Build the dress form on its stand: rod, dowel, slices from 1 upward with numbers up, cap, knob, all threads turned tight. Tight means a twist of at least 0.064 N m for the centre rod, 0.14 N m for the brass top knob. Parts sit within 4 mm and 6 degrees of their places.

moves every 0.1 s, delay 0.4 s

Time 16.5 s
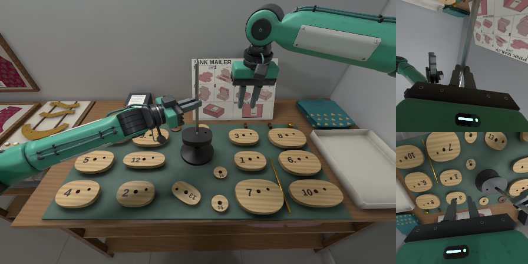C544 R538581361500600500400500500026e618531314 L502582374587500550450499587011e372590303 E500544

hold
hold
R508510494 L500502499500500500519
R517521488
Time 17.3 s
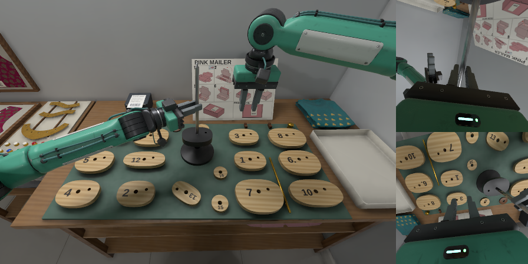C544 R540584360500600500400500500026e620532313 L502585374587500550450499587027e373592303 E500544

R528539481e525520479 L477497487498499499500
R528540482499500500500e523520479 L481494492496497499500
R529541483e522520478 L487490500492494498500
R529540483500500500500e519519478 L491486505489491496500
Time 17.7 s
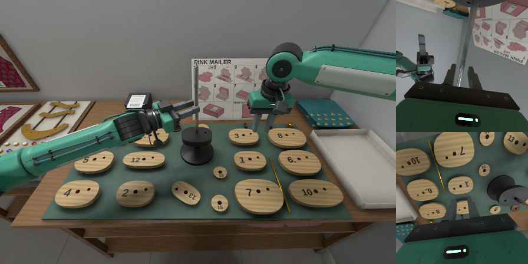C544 R552600352499600500400499500026e631540305 L498585372587500550450499587030e370591300 E500544

R529539482e519517476 L493484505487490496500
R527537483501500499500 L494484504485490495500
R521529486 L495484504485490495500
R515520490 L495485505485491496500
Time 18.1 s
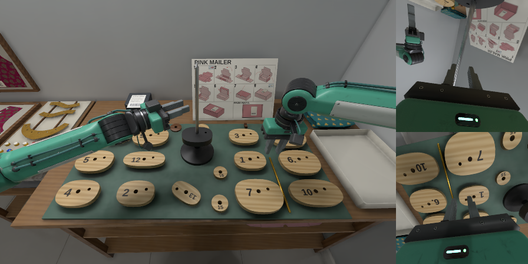C544 R565618344499600499400499500026e642549296 L490582370583503556444508583030e364590294 E500544

R509511495 L495484504484491496500e506491513
R504505497 L496484503484491496500e507490514
R501501498 L497484502485491497500e509490515
R500499499 L497485502485491497500e510490515
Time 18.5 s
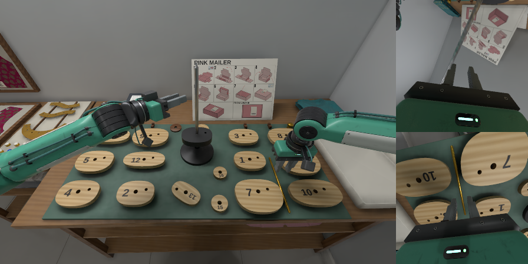C544 R575633338500600500400500500026e649556286 L488576373574511566434529569030e366593295 E500544

L497486502484490497500e510488516
L497485502484490498500
L498485501485490498500
L498486500485491499500
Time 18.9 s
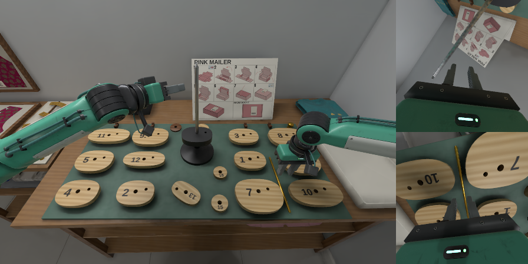C544 R577635337500600500400500500026e651557283 L486569374566524571428548550030e369588301 E500544

L498486499484491499500
L499486500485490499500
L499487500485489499500
L499487499486490500500
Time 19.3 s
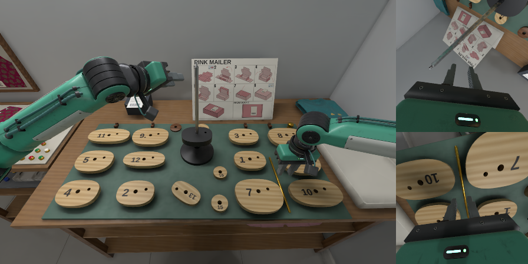C544 R577635337500600500400500500026e650557283 L485563376556539573424560526030e374582308 E500544

L500491498492494500500
hold
hold
L498499499500500500500
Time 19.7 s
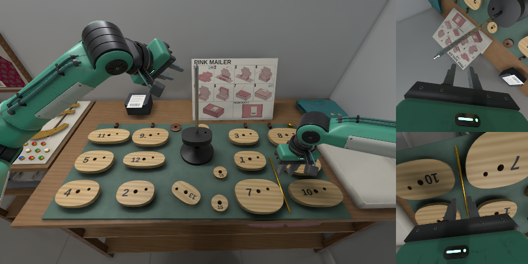C544 R577635337500600500400500500026e650557283 L485557376546556570424564499030e381574316 E500544

hold
L500499499499499500500
L500494499494495500500
L500489499488491500500
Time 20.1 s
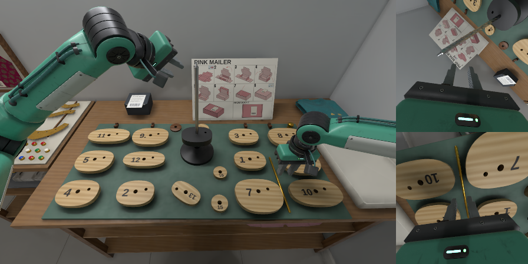C544 R577635337500600500400500500026e650557283 L485556376543559569424564493030e384571318 E500544

L502487499486489500500
L502487498486488501500
L502487498486488501500e521476512
L503487498486488501500
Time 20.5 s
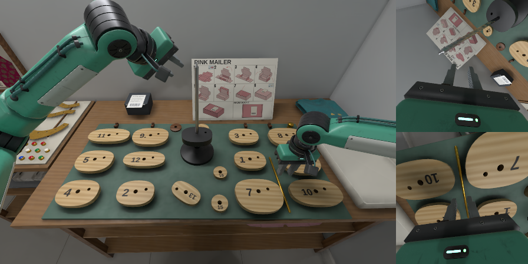C544 R577635337500600500400500500026e651557283 L485555376541562567424564488030e386569320 E500544

L503488497487487501500e521477509
L504489497487487501500e516469505
L505488497487487501500e512460501
L505489497488486501500e512460499
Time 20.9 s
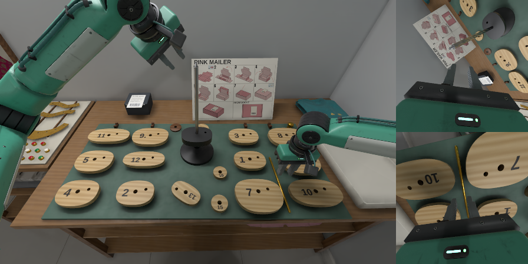C544 R577635337500600500400500500026e650557283 L486549376528577557429556458030e395560325 E500544

L506490497489486501500e515461498
L507491497489486501500e515462496
L508492497489486501500e517464495
L508492497489485501500e520466495
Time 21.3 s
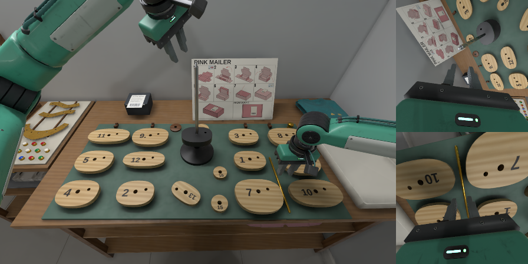C544 R577635337500600500400500500026e650557283 L488544375516588544439544434030e402545328 E500544

L509494497490485500500e519469494
L509496497490485500500e520472494
L509498497490485500500e521476494
L510501497490485500500e523483497
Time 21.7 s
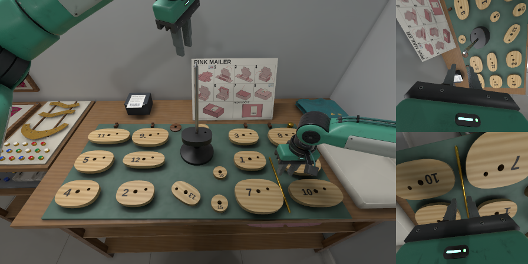C544 R577635337500600500400500500026e650557283 L492541374506595531456530416030e409528326 E500544

L510505497491485500500e521490499
L509508496491486499500e517494500
L505510496492489499500e512498501
L502509497494492499500e507500501
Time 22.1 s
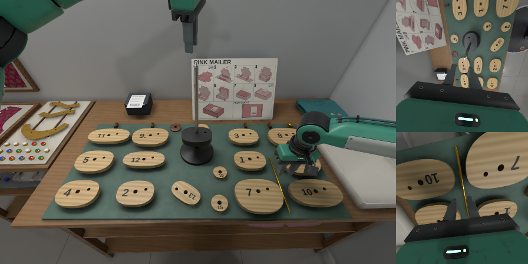C544 R577635337500600500400500500026e650557283 L496540373500598518474517405030e417515323 E500544

L500506498497495499500e504499500
L499503498499498499500e503498500
L499501498e503499500
L499500499500500500500e503500501
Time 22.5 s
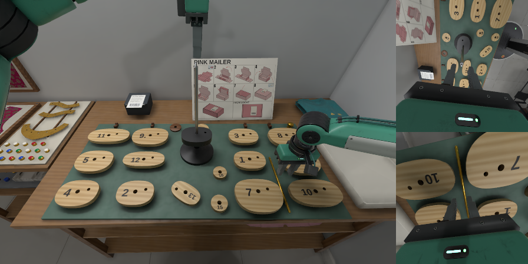C544 R577635337500600500400500500026e650557283 L500544372499600502496502400030e424511322 E500544

hold
hold
hold
hold
